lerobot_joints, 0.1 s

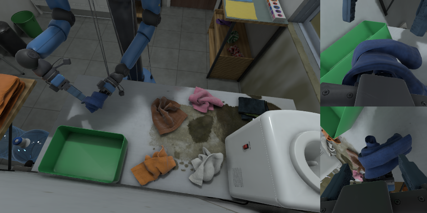R joints -4 6 96 37 -88 40, 511 -50 932, 16 61 -77, -48 -63 -61, 94. L joints -24 -9 79 154 -9 167, 519 1 880, 86 -46 -20, -48 -64 -60, 10. Torso joints 765. Base. Camera 824 367 1540, -45 -5 -89, -14 99 2
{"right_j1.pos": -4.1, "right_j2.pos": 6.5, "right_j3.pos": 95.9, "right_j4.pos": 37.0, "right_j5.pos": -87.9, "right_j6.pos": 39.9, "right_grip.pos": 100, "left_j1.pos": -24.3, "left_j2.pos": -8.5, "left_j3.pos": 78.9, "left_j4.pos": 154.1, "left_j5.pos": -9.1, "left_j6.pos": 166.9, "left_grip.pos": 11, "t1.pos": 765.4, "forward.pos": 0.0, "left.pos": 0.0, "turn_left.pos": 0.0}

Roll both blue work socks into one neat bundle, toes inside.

{"right_j1.pos": -5.9, "right_j2.pos": 6.9, "right_j3.pos": 92.6, "right_j4.pos": 36.6, "right_j5.pos": -84.5, "right_j6.pos": 39.7, "right_grip.pos": 100, "left_j1.pos": -24.3, "left_j2.pos": -8.5, "left_j3.pos": 78.9, "left_j4.pos": 154.2, "left_j5.pos": -9.1, "left_j6.pos": 167.0, "left_grip.pos": 6, "t1.pos": 765.4, "forward.pos": -0.1, "left.pos": 0.2, "turn_left.pos": 0.0}
